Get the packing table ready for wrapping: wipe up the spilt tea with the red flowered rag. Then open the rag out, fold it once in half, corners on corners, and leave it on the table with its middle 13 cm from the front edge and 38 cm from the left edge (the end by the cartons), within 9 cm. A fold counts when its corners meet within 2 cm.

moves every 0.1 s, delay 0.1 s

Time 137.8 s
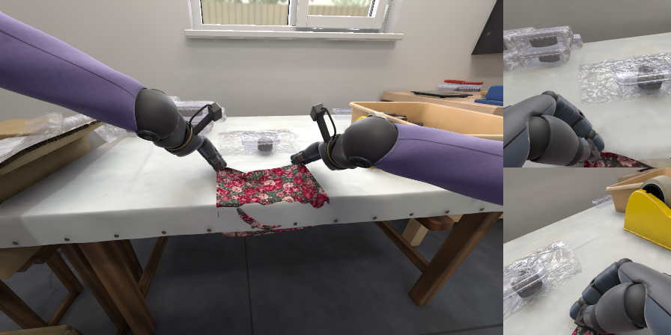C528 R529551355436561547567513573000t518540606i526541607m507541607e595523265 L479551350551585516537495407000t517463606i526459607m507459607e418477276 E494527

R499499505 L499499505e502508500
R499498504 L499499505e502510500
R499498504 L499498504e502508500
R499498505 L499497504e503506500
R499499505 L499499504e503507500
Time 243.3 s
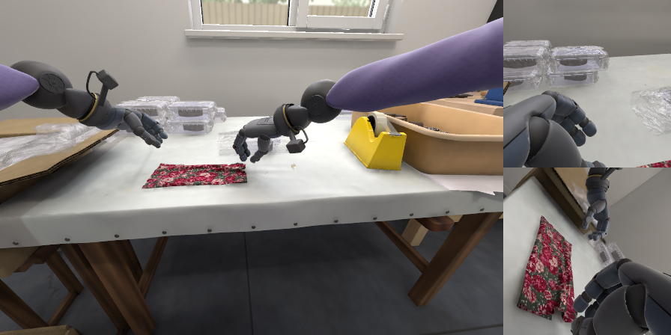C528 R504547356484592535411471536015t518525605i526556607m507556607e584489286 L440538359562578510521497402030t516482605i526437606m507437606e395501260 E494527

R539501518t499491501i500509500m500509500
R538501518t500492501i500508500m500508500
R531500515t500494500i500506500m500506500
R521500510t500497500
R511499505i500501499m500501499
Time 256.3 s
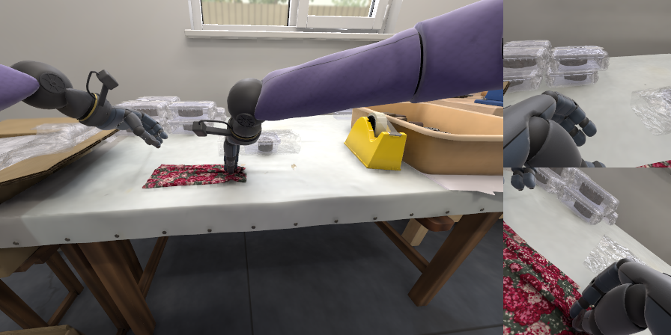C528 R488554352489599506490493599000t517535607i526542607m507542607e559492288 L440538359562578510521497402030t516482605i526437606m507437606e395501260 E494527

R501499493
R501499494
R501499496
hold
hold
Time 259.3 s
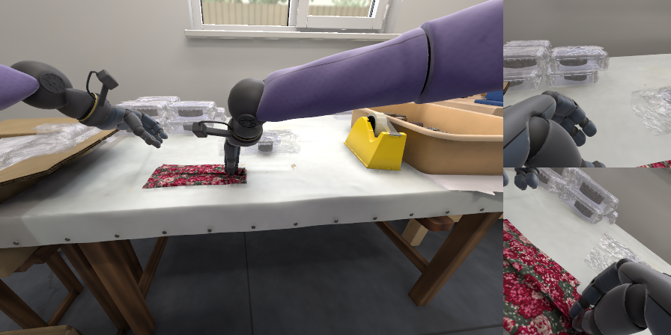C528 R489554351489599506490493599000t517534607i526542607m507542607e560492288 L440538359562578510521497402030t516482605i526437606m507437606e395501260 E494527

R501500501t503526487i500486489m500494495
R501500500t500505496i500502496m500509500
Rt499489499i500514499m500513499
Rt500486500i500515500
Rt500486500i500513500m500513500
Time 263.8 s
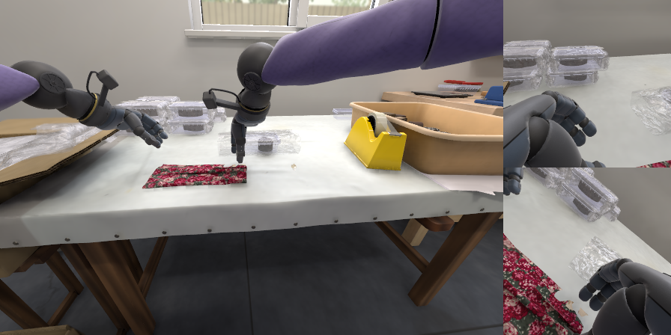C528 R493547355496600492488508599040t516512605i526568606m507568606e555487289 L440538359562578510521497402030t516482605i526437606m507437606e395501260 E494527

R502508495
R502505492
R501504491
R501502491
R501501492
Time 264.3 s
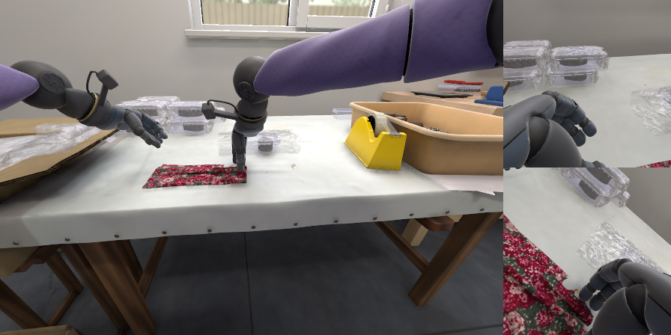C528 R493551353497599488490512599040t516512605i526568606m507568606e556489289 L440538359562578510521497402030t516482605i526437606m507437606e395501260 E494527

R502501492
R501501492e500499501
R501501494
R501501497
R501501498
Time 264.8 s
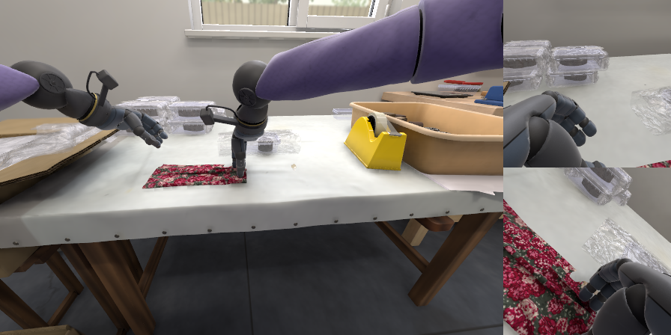C528 R494553350498599488490512599040t516512605i526568606m507568606e558489289 L440538359562578510521497402030t516482605i526437606m507437606e395501260 E494527

R501500498
R501500498
hold
hold
R501500500
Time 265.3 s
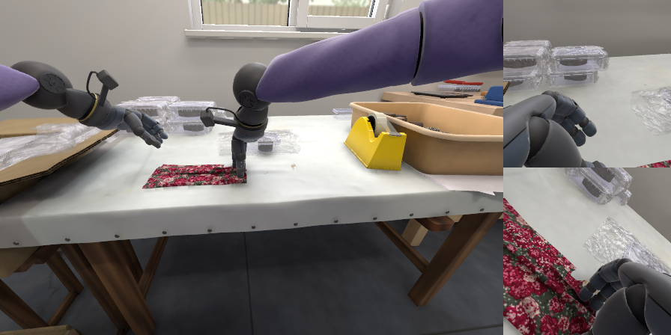C528 R494553350498599488490512599040t516512605i526568606m507568606e558489289 L440538359562578510521497402030t516482605i526437606m507437606e395501260 E494527

R501500502
R500500504
R500500505
R500500505m500502501
R501500506m500503501
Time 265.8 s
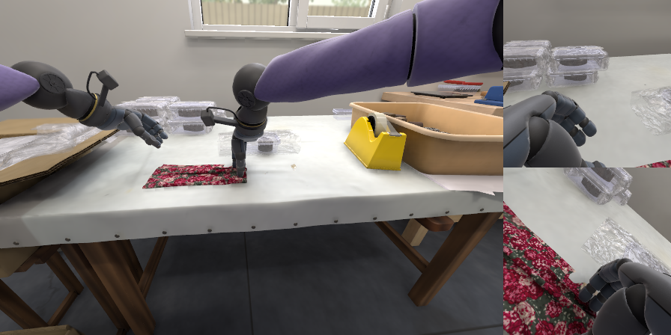C528 R493553352498599488490512599038t516512605i526566606m507566606e555489289 L440538359562578510521497402030t516482605i526437606m507437606e395501260 E494527

R501500506
R501500506m500504501
R501500505
R501500503m500505501
R501500501
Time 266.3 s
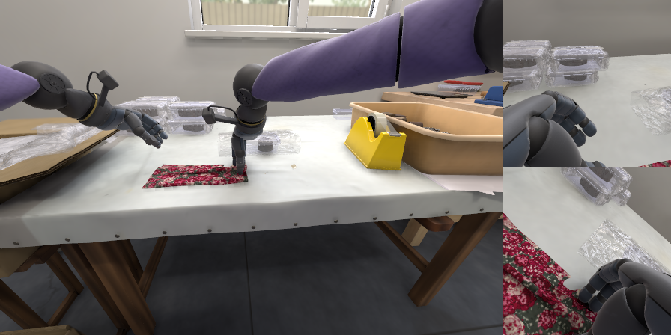C528 R493553356498599488490512599038t516512605i526566606m507566606e552490288 L440538359562578510521497402030t516482605i526437606m507437606e395501260 E494527

Rm500506501
hold
hold
Rm500507501
hold
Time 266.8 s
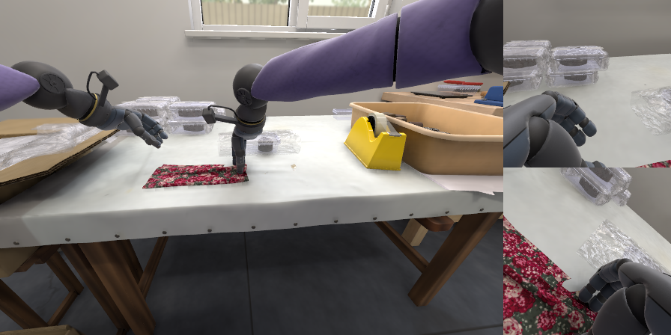C528 R493553356498599488490512599038t516512605i526566606m507566606e552490288 L440538359562578510521497402030t516482605i526437606m507437606e395501260 E494527

R501499499m500507502
Rm500507502
R501497500
R501496500m500507501
R501492499
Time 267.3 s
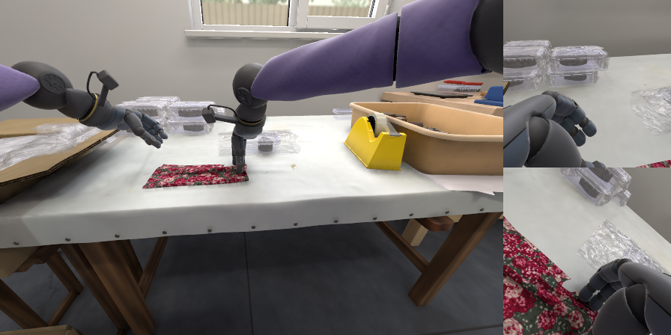C528 R493553356498599488490512599041t516512605i526569607m507569607e552490288 L440538359562578510521497402030t516482605i526437606m507437606e395501260 E494527

R501485498500500500500
R503481497501499500500m500499500
R506481496503497502500m500498500
R510482496506495504500
R513485494509493506500m500499500e535493503
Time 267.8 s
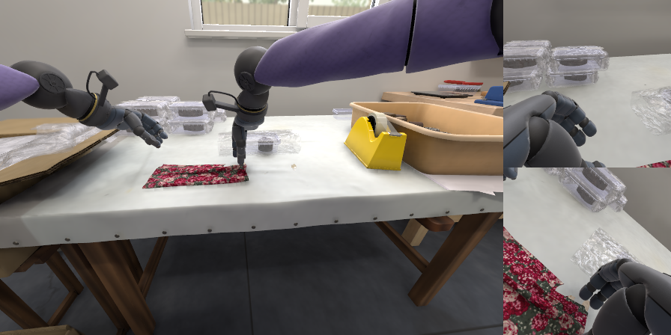C528 R495545355496600491487508599041t516512605i526569607m507569607e561486289 L440538359562578510521497402030t516482605i526437606m507437606e395501260 E494527

R515487493510491507500m500499500
R515487493510491508500 L501498499
R513488494509492507500
R510491495507494505500
R506495497504496503500
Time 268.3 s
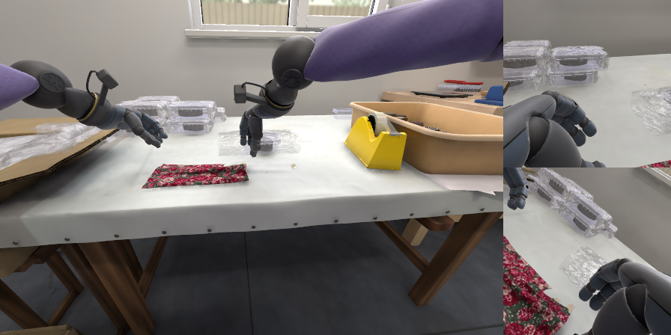C528 R501539353484599507472489595040t517512605i526568607m507568607e579484288 L440538359562578510521497402030t516482605i526437606m507437606e395501260 E494527

hold
R501498499
hold
hold
R495505499498503497500
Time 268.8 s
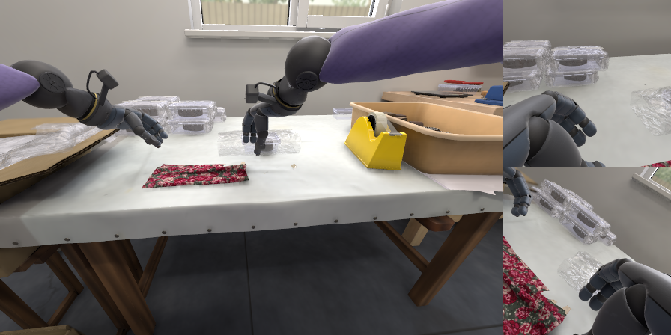C528 R502538353483598509470486594040t517512605i526568607m507568607e581484288 L440538359562578510521497402030t516482605i526437606m507437606e395501260 E494527

R489512500497505494500
R485518501496507492500
R484520502495509492500
R488519500496507494500
R494515499
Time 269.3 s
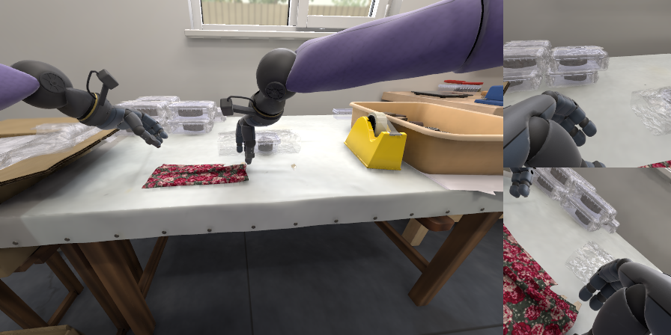C528 R496547354495600503480496598040t517512605i526568607m507568607e565488289 L440538359562578510521497402030t516482605i526437606m507437606e395501260 E494527

R498512499
R498511499
R500509499
R500505498e495501500
R500502498
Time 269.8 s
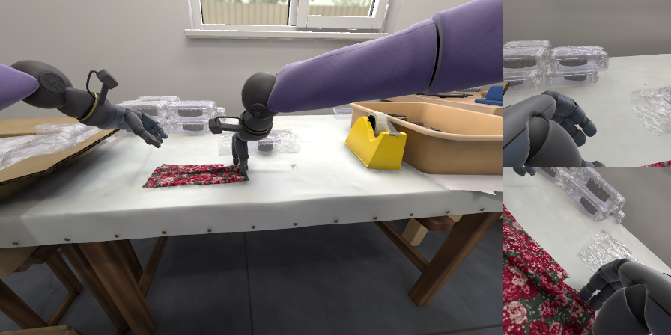C528 R495554354496600503481497598040t517512605i526568607m507568607e562490289 L440538359562578510521497402030t516482605i526437606m507437606e395501260 E494527

R501501499
R501501499
hold
Rt501501500
hold
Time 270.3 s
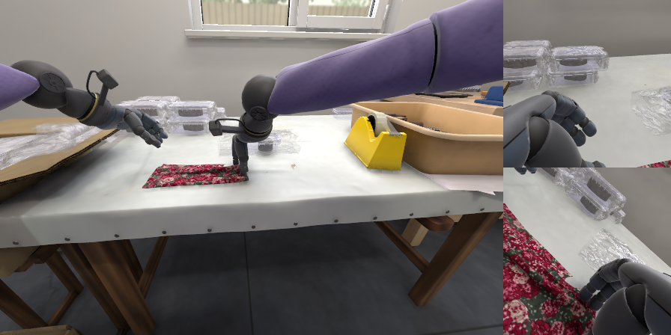C528 R494554354496600503481497598040t516512605i526568607m507568607e562490289 L440538359562578510521497402030t516482605i526437606m507437606e395501260 E494527

Rt501498500i500502500m500502500
R501501499
R501501500t502495501i500504500m500504500
R500500501
R500500501t501493500i500505500m500505500
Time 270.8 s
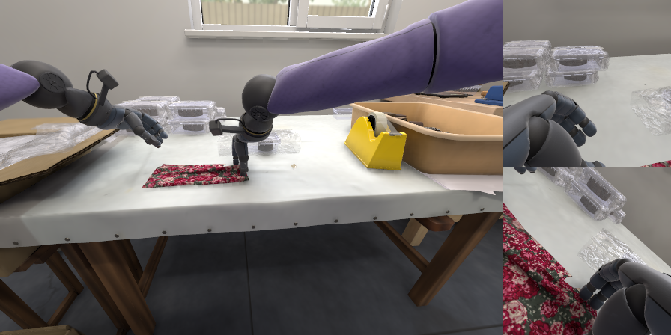C528 R494554355496600503481497598045t517510606i526571607m507571607e561490289 L440538359562578510521497402030t516482605i526437606m507437606e395501260 E494527

R500501500t501493500i500503500m500503500
R501501500t501492500i500504500m500504500
R501501500t501492500i500503500m500503500
R500501500t501493499
hold
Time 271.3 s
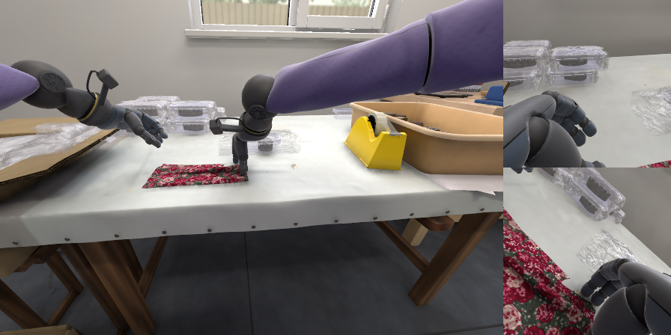C528 R494554356496600503481497598058t517503606i526576607m507576607e560490289 L440538359562578510521497402030t516482605i526437606m507437606e395501260 E494527

hold
R501500498
Rt500498500
hold
Rt500499500
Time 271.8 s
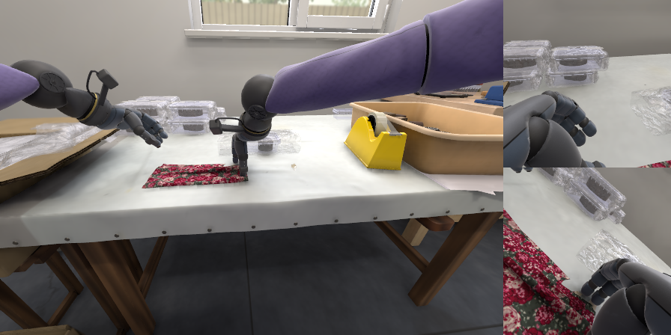C528 R494554356496600503481497598061t517500605i526577607m507577607e560490289 L440538359562578510521497402030t516482605i526437606m507437606e395501260 E494527

Rt500501500
Rt500507501i500496500m500498500
R502500497t500506500m500496500
R502500496t500503500i500499500m500499500
R502500496t500512500i500493499m500497500
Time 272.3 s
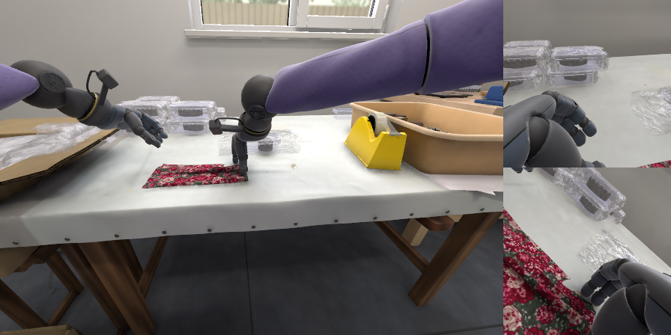C528 R494554355496600502481497598055t517503606i526574607m507574607e561490289 L440538359562578510521497402030t516482605i526437606m507437606e395501260 E494527

Rt500505500i500497500m500497500
R502500497t500508500i500494500m500497500
R502500497t501521497i500486497m500493499
R502500497t502533493i500478494m500488498
Ri500480494m500489498
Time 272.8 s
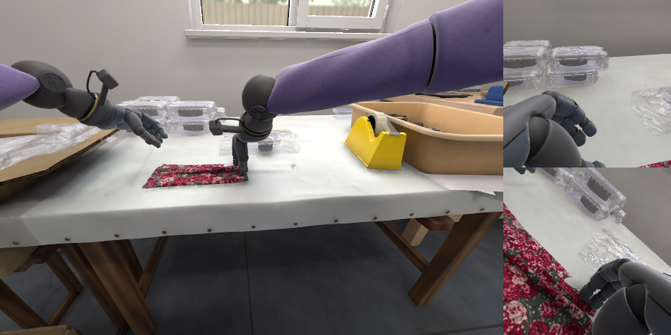C528 R495554354496600502481497598032t517517605i526565606m507565606e562490289 L440538359562578510521497402030t516482605i526437606m507437606e395501260 E494527

R501499499500500500500t501514497i500486497m500493500
R500499499497500499500t499499501i500494499
R500500499493500499500t499493503i500498501
Rt499493503i500499501m500502502
R501500499498500499500t499494502i500500501
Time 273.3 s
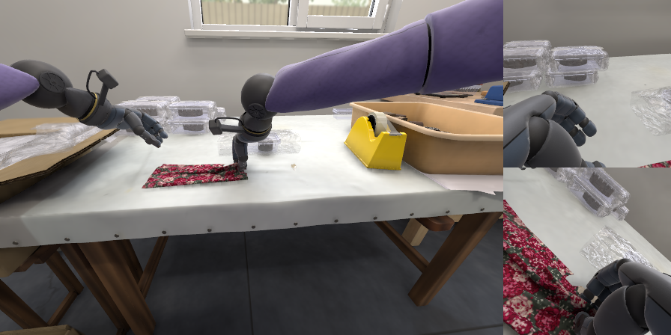C528 R495554354497600496482503598004t518533602i526552604m507552604e560490289 L440538359562578510521497402030t516482605i526437606m507437606e395501260 E494527

Rt499496502i500500502m500502502
R501500498500500500500t500496502
Rt500497501i500501501
R501501498i500501501m500502501
Rt500487500i500514501m500515501
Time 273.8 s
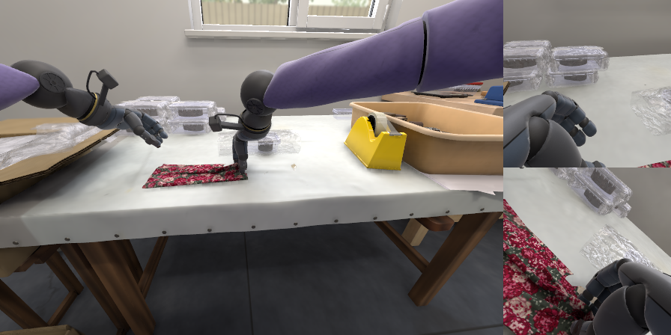C528 R495554354497600496481504598010t517527605i526552605m507552605e559490289 L440538359562578510521497402030t516482605i526437606m507437606e395501260 E494527

Rt500485501i500517501m500522501
Rm500523501
Rm500519500
Rm500515500
hold
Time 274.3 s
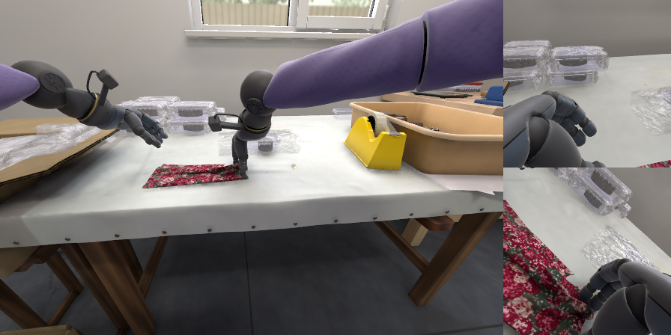C528 R494554354497600496482503598041t517512606i526569606m507569606e559490289 L440538359562578510521497402030t516482605i526437606m507437606e395501260 E494527

Ri500499501
hold
R502502499500500500500m500510501
R502502499502500500500m500509501
R502502498503500501500
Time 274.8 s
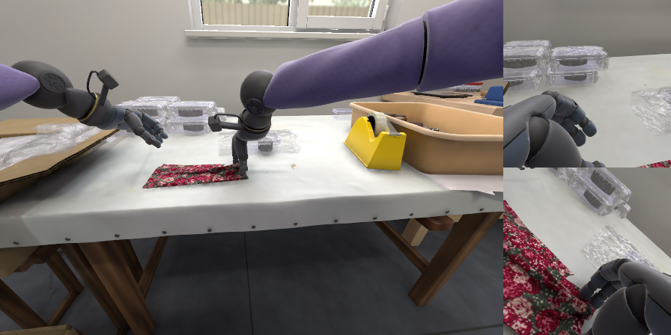C528 R494554354497600497482502598044t517511606i526572606m507572606e560490289 L440538359562578510521497402030t516482605i526437606m507437606e395501260 E494527

Rm500507501
R502502499t500498500i500499500m500509500
R501502501t500497500
R501502501t500494500i500501500m500511500
R501502501
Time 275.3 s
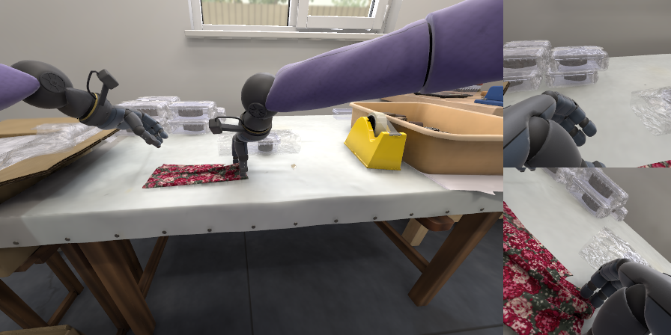C528 R494554355497600500482500598048t517509606i526573606m507573606e560490289 L440538359562578510521497402030t516482605i526437606m507437606e395501260 E494527

R501502501t500493499i500502500m500512499
R501502501
R501501501t500493499i500502500m500513499
R501501501t500498500
R501501501m500510500
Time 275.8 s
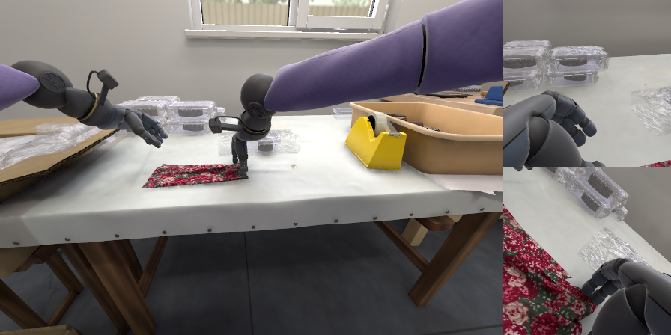C528 R494554356497600500481500598063t517501605i526580606m507580606e559491289 L440538359562578510521497402030t516482605i526437606m507437606e395501260 E494527

Rt500502501
Rm500507500
Rt500503500i500498500m500503500
Rt500507500i500494500m500498500
Rt500513500i500490500m500495500
